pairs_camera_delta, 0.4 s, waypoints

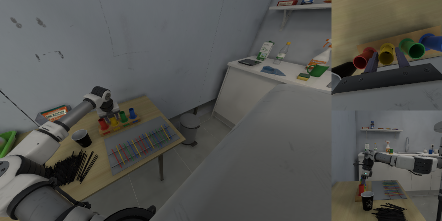R -337 55 705, -14 59 79, 85 -34 40, 46. Base. Camera 570, 0 -77 -64

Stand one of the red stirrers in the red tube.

position x=+5 y=-23 z=-28 rotation rx=-0.5 ry=+0.0 rz=-0.7 | base forward=+0 left=+0 turn_left=+0.0
